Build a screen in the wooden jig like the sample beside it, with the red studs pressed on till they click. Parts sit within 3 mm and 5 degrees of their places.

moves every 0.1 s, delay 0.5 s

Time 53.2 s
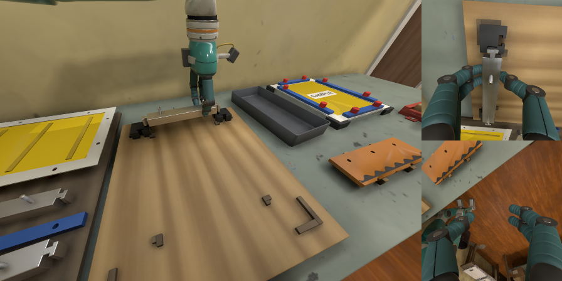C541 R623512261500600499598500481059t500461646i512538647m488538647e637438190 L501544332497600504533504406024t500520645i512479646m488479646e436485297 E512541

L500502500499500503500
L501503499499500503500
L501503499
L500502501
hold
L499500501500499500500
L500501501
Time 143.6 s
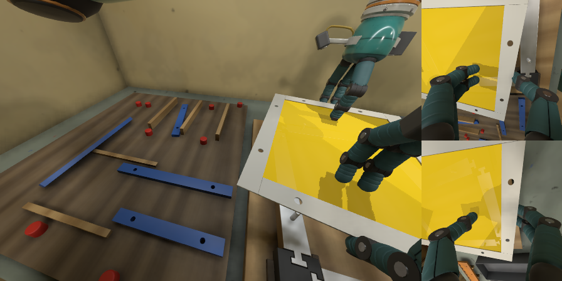C541 R572538315490598481543521588062t500465645i512545647m488545647e609463260 L547536263511597522457524413054t500542645i512471645m488470645e477487289 E512541

R501508494t500502500i500493499m500493499 L503504500t500490499i500501500m500501500
R500504497501499499500t500499500i500495499m500495499 L502501503500499500500t500485499i500505499m500505499
Rt500498501i500496500m500496500 Lt500479497i500509498m500509498
Rt500497501i500496500m500496500 Lt500479497m500509498
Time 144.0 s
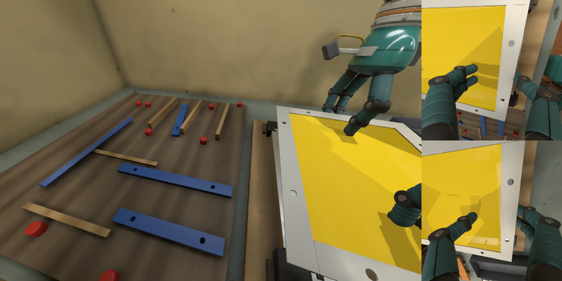C541 R573540307493598480528521594059t500466645i512542647m488542647e613463257 L556539253507597522471523407061t500545646i512467646m488467646e491484282 E512541

Rt500496501i500496500m500496500 Lt500483498i500504500m500505500
R500502497t500495501 Lt500490499i500498501m500499501
R500503497t500498500i500493499m500493499 L500501505t500493500i500496501m500496501
R500503498t500502500i500490499m500490499 L501501505499499500500t500495500i500495501m500495501
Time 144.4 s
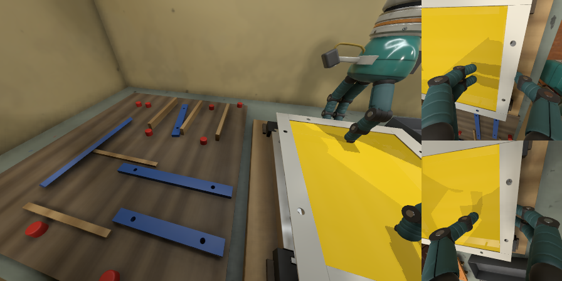C541 R573542306494598479525522594056t500468644i512542647m488542647e614464257 L558541251506597522474523406063t500546646i512466646m488466646e493485280 E512541

R499505499500499500500t500507499i500487499m500487499 L501502506t500496500i500495501m500495501
R500505500t500509499i500487499m500487499 L502502507499498500500t500496500m500496501
R500505500t500508499i500488499m500488499 L502502506i500497500m500496500
R500504499500500499500t500505499i500490499m500491499 Lt500492499i500499500m500499500
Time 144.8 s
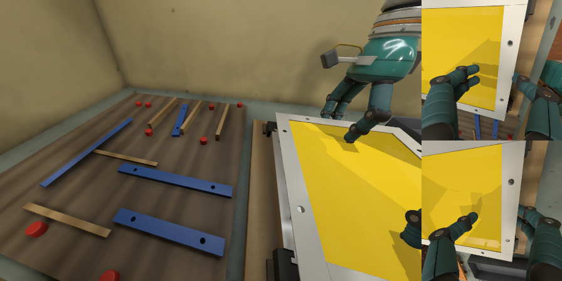C541 R573543306494598479525521594061t500466645i512545647m488545647e614464257 L558541250507597522474523406054t500542645i512471645m488471645e493485280 E512541

Rt500502500i500493499m500493499 Lt500488499i500503500m500503500
Rt500500501i500495500m500495500 Lt500482498i500508499m500508499
Rt500499501i500496500m500496500 Lt500479497i500510498m500510498
Rt500497501i500496500m500496500 Lt500482498i500507499m500506499
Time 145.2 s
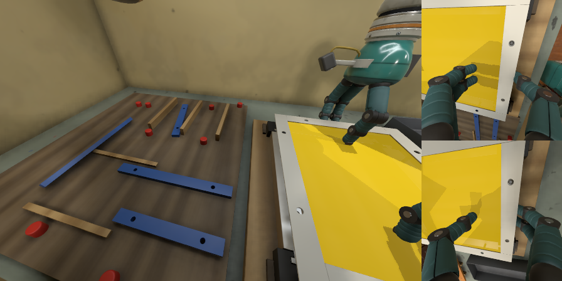C541 R572544306494597479524522594059t500466645i512542647m488542647e613465257 L558542251506597522475522406062t500545646i512466647m488466646e493486280 E512541

Rt500496501i500496500m500496500 Lt500489499i500500501m500499500
Lt500493499i500497501m500496501
Rt500499500i500493499m500493499 Lt500495500i500495501m500495501
Rt500503500i500490499m500490499 L500500505500500500500t500496500i500494501m500495501
